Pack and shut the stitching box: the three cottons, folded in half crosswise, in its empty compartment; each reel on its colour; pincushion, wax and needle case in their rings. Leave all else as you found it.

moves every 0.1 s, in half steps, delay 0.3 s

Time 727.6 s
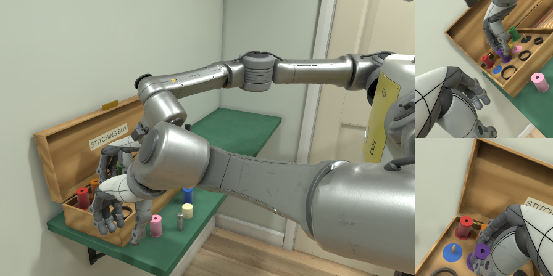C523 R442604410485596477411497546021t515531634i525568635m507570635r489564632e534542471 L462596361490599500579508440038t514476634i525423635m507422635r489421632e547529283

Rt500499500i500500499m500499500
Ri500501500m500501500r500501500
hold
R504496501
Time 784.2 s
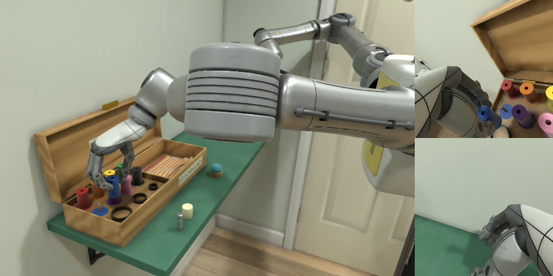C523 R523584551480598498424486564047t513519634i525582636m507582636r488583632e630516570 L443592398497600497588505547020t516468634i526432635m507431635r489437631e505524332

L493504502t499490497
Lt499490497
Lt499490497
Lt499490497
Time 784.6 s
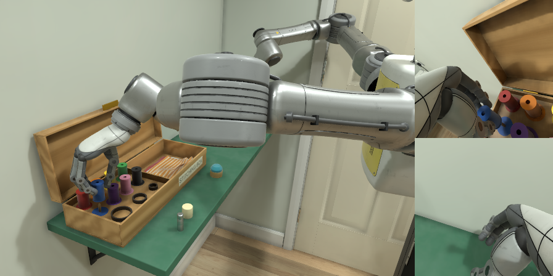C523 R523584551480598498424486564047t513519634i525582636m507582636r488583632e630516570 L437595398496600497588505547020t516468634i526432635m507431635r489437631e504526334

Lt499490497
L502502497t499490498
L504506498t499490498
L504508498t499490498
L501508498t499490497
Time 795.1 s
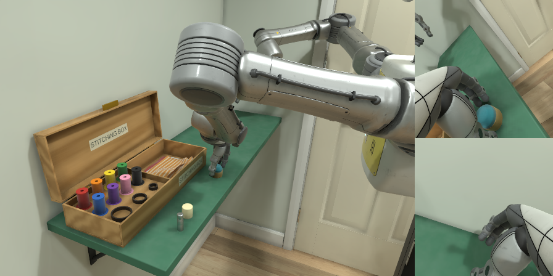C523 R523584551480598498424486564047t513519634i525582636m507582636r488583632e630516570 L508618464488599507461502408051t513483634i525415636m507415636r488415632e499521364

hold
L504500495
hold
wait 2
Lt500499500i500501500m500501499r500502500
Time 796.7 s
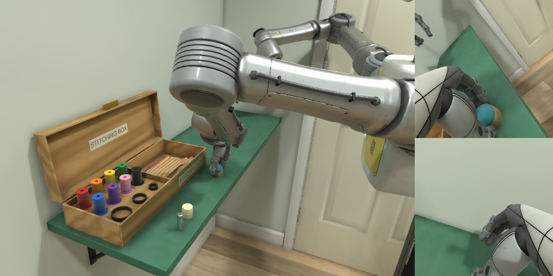C523 R523584551480598498424486564047t513519634i525582636m507582636r488583632e630516570 L508618464488599507461502408039t514476633i525421635m507420635r489420632e499522363

Lt500503500i500499500m500504500
Lt500502500m500505500
Lt500496499i500503499m500500499r500503500
Lt501491499i500506499m500501499
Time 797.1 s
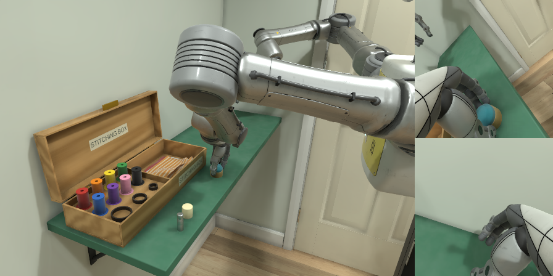C523 R523584551480598498424486564047t513519634i525582636m507582636r488583632e630516570 L508618464488599507461502408036t514475634i525423636m507423636r489426632e499522363

Lt500494500i500504500m500500499
Lt500496500m500502500
Lt500495499i499503500
Lt500493498i499504499
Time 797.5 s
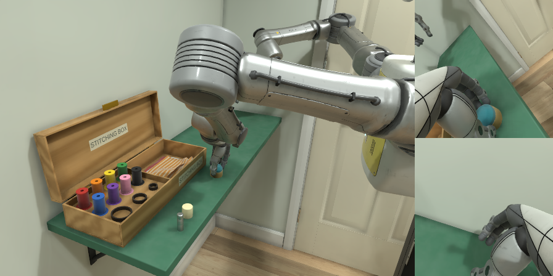C523 R523584551480598498424486564047t513519634i525582636m507582636r488583632e630516570 L508618464488599507461502408034t514474634i525425635m507424635r489429632e499522363

Lt500493498m500502499
Lt500492499i500506499m500504499r500501500
L501494498t500492499
L502482497t500491499
L501466496t500491498i499505499
L499452494t500490498
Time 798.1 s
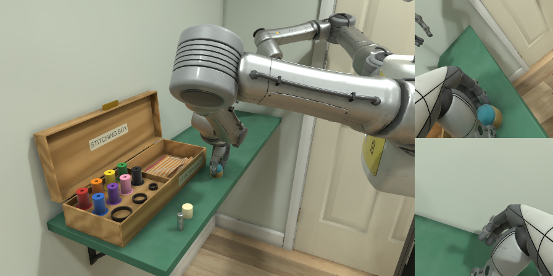C523 R523584551480598498424486564047t513519634i525582636m507582636r488583632e630516570 L508618464488599507461502408033t515474634i525425635m507424635r489429632e499521364

L494442488t500490498e522428507
L484440475t500490498i499506499e522438484
L475442463t500490498e516464462
L472446454t500489498e509492442
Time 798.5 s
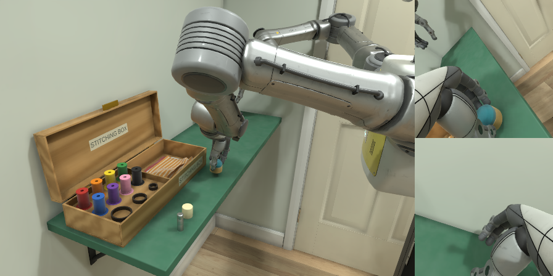C523 R523584551480598498424486564047t513519634i525582636m507582636r488583632e630516570 L507611463488599508461502408033t515474634i525425635m507425635r489430632e502510363

L467458447t500489497e505512434
L461476442t500489497e503526434
L456490439498502499500t500489498i500507498e502534438
L453496436t500489498
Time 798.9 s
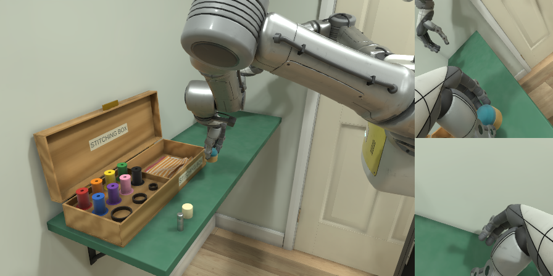C523 R523584551480598498424486564047t513519634i525582636m507582636r488583632e630516570 L502599456488599508461503408033t515474634i525425636m507425635r489430632e505506352

L454498435t500489498
L453500434t500489498
L453500436500502500500t500489498e508526456
L453500436t500489498
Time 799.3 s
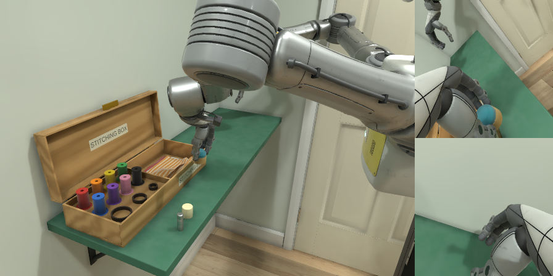C523 R523584551480598498424486564047t513519634i525582636m507582636r488583632e630516570 L492597443488599508460503408032t515474634i525426635m507424635r489430632e506513338

L453498436t500489498
L453498436t500489498
L453498436t500489498e508516473
L453500436499502502500t500489498e507514478
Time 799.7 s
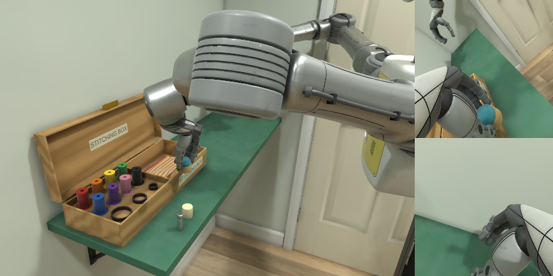C523 R523584551480598498424486564047t513519634i525582636m507582636r488583632e630516570 L482597430489599508459503409032t515474634i526426635m507424635r489430632e509518328

L453500436t500489497e506514482
L455498438t500489497e504516485
L453498436498500499500t500489497e504514488
L452500438t500489498
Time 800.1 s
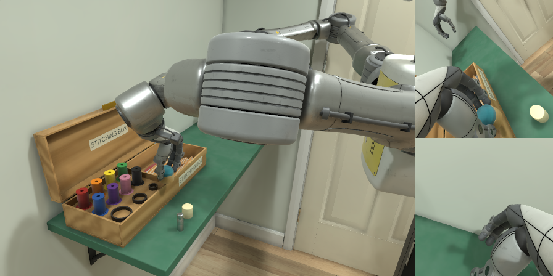C523 R523584551480598498424486564047t513519634i525582636m507582636r488583632e630516570 L471597416488599508458503409032t515474634i526426635m507424635r489430632e511521321

L451504440t500489498
L447504444t500489498
L451512455499502502500t500489498
L463518469t500489498
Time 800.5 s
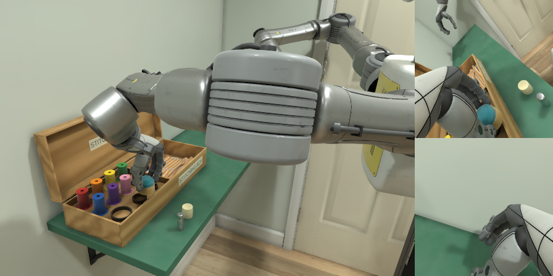C523 R523584551480598498424486564047t513519634i525582636m507582636r488583632e630516570 L461597403489599508458503409032t515474634i526426635m507424635r489430632e512524318

L479522481t500489498e489514514
L492520491t500489497e492508511
L498512496t500489497
Lt500489497
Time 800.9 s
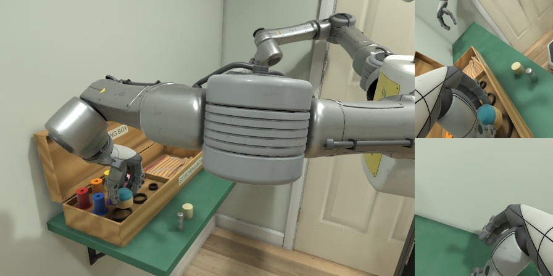C523 R523584551480598498424486564047t513519634i525582636m507582636r488583632e630516570 L451600395489599508457503410032t515474634i526426635m507424635r489430632e510528320

Lt500489498
Lt500489498
Lt500489498
Lt500489498
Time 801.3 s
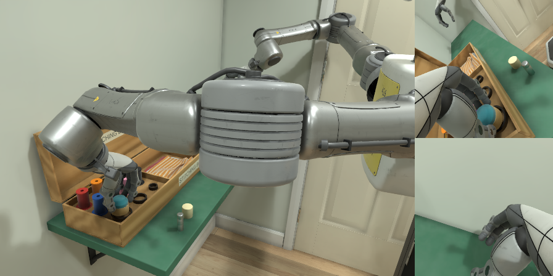C523 R523584551481598498424486564047t513519634i525582636m507582636r488583632e630515570 L450603394488599508457502410032t515474634i526426635m507424635r489430632e510529320

Lt500489498
L502498501t500489498
Lt500489497
Lt500489497
Lt500489498
Lt499489498
L503498500t500489498
L504500501t500489498
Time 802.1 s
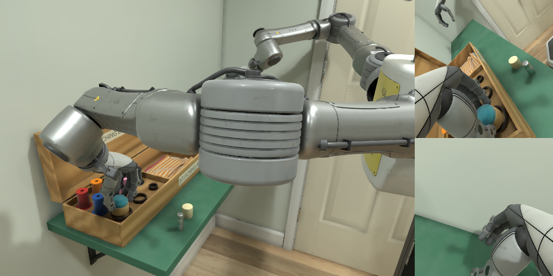C523 R523584551481598498424486564047t513519634i525582636m507582636r488583632e630515570 L450603394488599508457502410032t515474634i526426635m507424635r489430632e510529320

L505502504t500489498
L505504504t500489498i498507499
L503502500t500489497
L501502498t499489497
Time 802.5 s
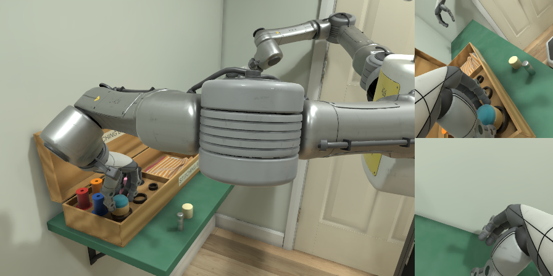C523 R523584551481598498424486564047t513519634i525582636m507582636r488583632e630515570 L450603394488599508457502410032t515474634i526426635m507424635r489430632e510529320

L501504498t499489497
L503504500t499489498
L503504500t499489498
L503504500t499489498
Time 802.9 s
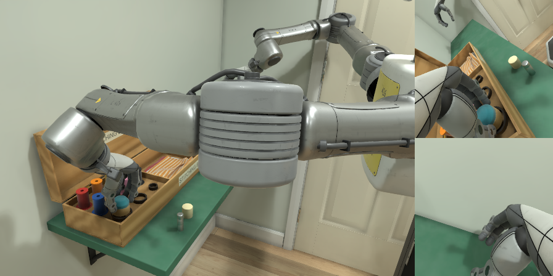C523 R523584551481598498424486564047t513519634i525582636m507582636r488583632e630515570 L451604395488599508457502410032t515474634i524425636m507424635r489430632e509529320

L501504498t499489498i500507498
L501504498t499489498
L503504500t499489497
L503504500t499489497
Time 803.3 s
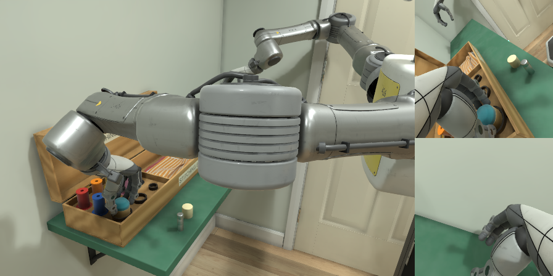C523 R523584551481598498424486564047t513519634i525582636m507582636r488583632e630515570 L451605395488599508457502410032t515474634i524425636m507424635r489430632e509530320

L501504498t499489497
Lt499489498
Lt499489498
Lt499489498
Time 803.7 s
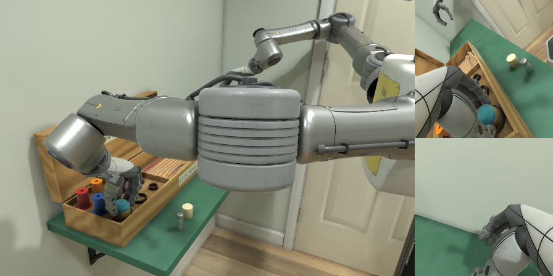C523 R523584551481598498424486564047t513519634i525582636m507582636r488583632e630515570 L451607395488599508457502410032t515474634i525426635m507425635r489430632e509531321

Lt499489498
Lt499492499i499505499m500502500
L503500500t500497500i500502500m500501500
Lt500501500i500499500m500499500
Lr500499500
Li500499500m500499500r500498500
Lt500501500i500499500m500499500r500498500
Li500499500m500499500
L503496500t499504500i500496500m500496500r500496500
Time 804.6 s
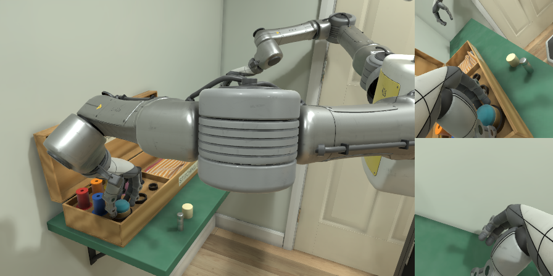C523 R523584551481598498424486564047t513519634i525582636m507582636r488583632e630515570 L451607395488599508457502410036t514476634i525424635m507423635r489429632e509531321

Lm500497500
Lt500502500r500496500
Lr500494500
hold
hold
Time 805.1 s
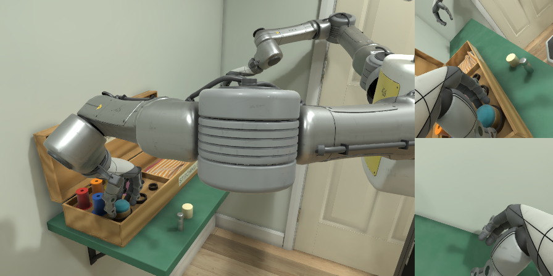C523 R523584551481598498424486564047t513519634i525582636m507582636r488583632e630515570 L451607395488599508457502410043t514479634i525420635m507420636r489424632e509531320

L502496501
L503492500i499499500m500499500r500499500
L503484500
L501474498i500499500
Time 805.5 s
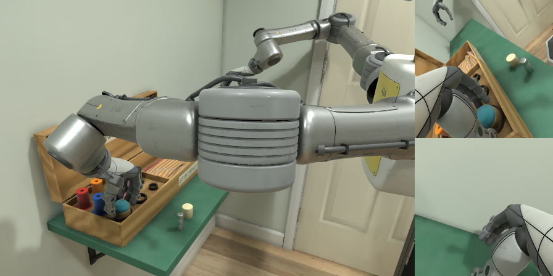C523 R523584551481598498424486564047t513519634i525582636m507582636r488583632e630515570 L451607395488599508457502410043t514479634i525420635m507420636r488419632e509531321

L501466498
L503464500
L503474500e498490506
Le497494508
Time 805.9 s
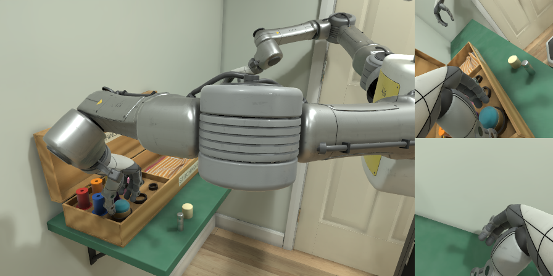C523 R523584551481598498424486564047t513519634i525582636m507582636r488583632e630515570 L451603395488599508457502410044t514479634i525419635m507419636r488418632e510529320

hold
hold
L510498503500502500500
L522496507500506500500i500501500m500501500
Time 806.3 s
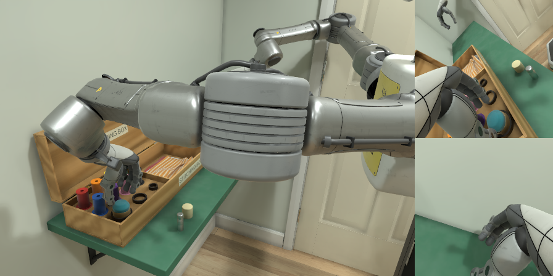C523 R523584551481598498424486564047t513519634i525582636m507582636r488583632e630516570 L451599395488599508457502410044t514479634i525419635m507419636r488418632e510527320

L535494514501510498500
L544494518501514498500t500499500r500501500
L554498521501518498500
L562500525500520500500t500499500i500501500m500501500e502492501
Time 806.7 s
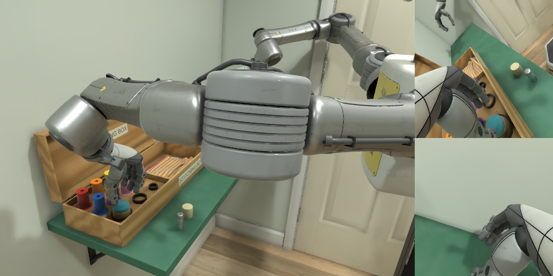C523 R523584551481598498424486564047t513519634i525582636m507582636r488583632e630516570 L455598397489599508454502411044t514479634i525419635m507419636r488418632e511526319

L563506526500522500500
L562510525501524498500r500501500
L562514525501524498500
L562516525501524498500r500501500
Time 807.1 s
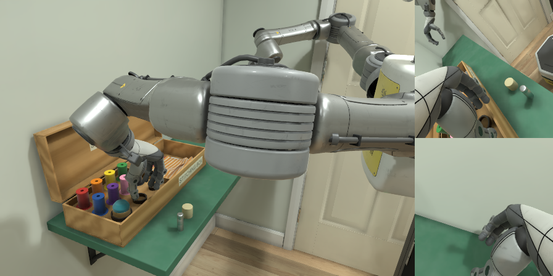C523 R523584551481598498424486564047t513519634i525582636m507582636r488583632e630516570 L467599402490599510441502419042t514478634i525420635m507420636r488419632e512525318

L562518525500524500500t500499500i500501500m500501500
L559518522500522500500e489502517
L547522518501516498500e489504517
L534524511501510498500e492510511
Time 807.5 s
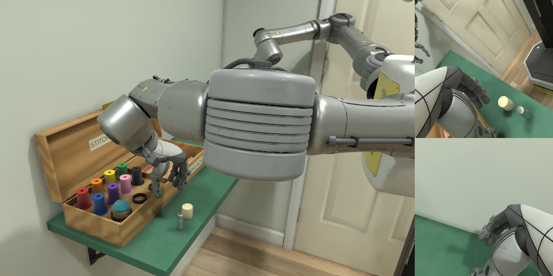C523 R523584551481598498424486564047t513519634i525582636m507582636r488583632e630516570 L480603407492599512428503431041t514478634i525421635m507421635r489420632e511527319

L521524506e492518507
L513520503500502500500e495516504
L506522499e494512508
L503526500
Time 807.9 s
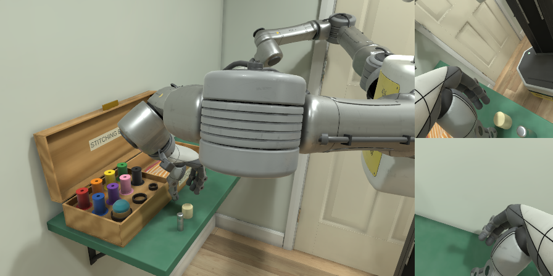C523 R523584551480598498424486564047t513519634i525582636m507582636r488583632e630516570 L487608411494599512422503437040t514478634i525421635m507421635r489420632e510528321

L501528498
L501528498
L501524498
L501518498
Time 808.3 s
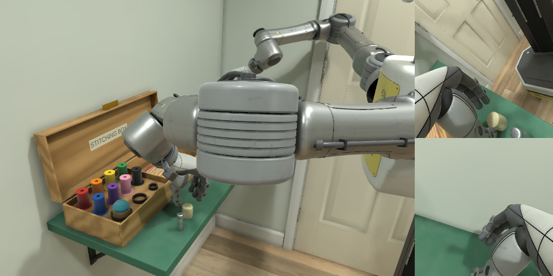C523 R523584551480598498424486564047t513519634i525582636m507582636r488583632e630516570 L488613411494599512422503437040t514478634i525421635m507421635r489420632e509531322

L501512498
L503508500
L503504500
hold
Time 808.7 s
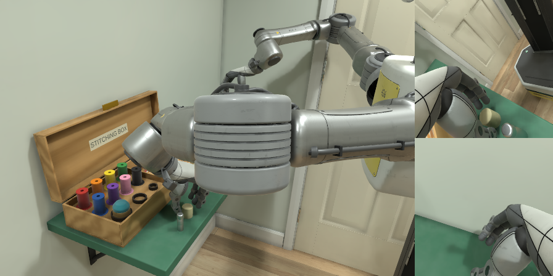C523 R523584551480598498424486564047t513519634i525582636m507582636r488583632e630516570 L488618411494599512422503437040t514478634i525421635m507421635r489420632e508533322

hold
L501498498t500498500i500502500m500502500r500502500
Lt500497500m500501500r500503500
Lt501493498i500504499m500502499
Lt500499500i500501500m500501500
L501498498t500500501i500501500m500502500r500502500
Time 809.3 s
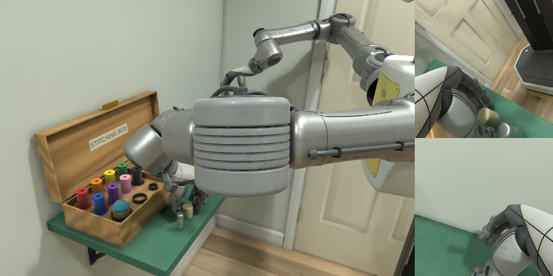C523 R523584551480598498424486564047t513519634i525582636m507582636r488583632e630516570 L488619411494599512422503437038t514477634i525422635m507422635r489421632e508534322

L500498497t500501500i500499500m500500501r500502500
Lt500494499i500503500m500502500r500502500
Lt500499500i500499500m500501500
Lt500497500i500501500
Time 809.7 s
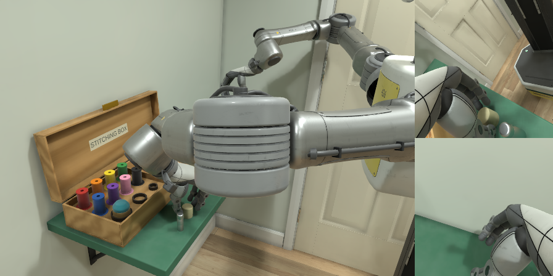C523 R523584551480598498424486564047t513519634i525582636m507582636r488583632e630516570 L488619411494599512422503437034t514474634i525424635m507424635r489424632e508534322

Lt500502500i500501500m500501500
Lt500498500r500503500
Lt500500501m500502500r500502500
Lt500497500i500503500m500505500r500505500
Lt501496500i500504500m500505500r500505500
Lt501495500i500504500m500505500
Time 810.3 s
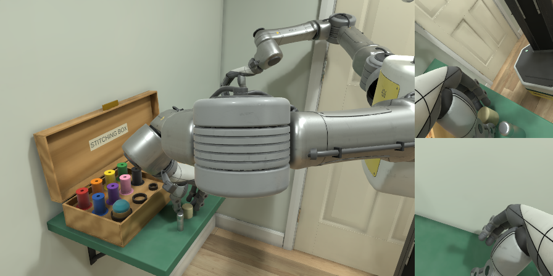C523 R523584551480598498424486564047t513519634i525582636m507582636r488583632e630516570 L488619410494599512422503437028t515471634i525426635m507426635r489427632e508534322

Lt500501500i500504500m500501500
Lt500497499i500501500m500502499r500503500
L501500498t501492497i499502499m500503498
Lt501491498
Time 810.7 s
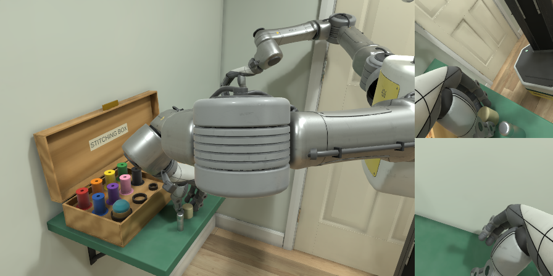C523 R523584551480598498424486564047t513519634i525582636m507582636r488583632e630516570 L488619410494599512422503437023t515469635i525430635m507430636r489432632e508534322

Lt501492498i500503499
Lt500493498m500504499
Lt500493498
Lt500493499
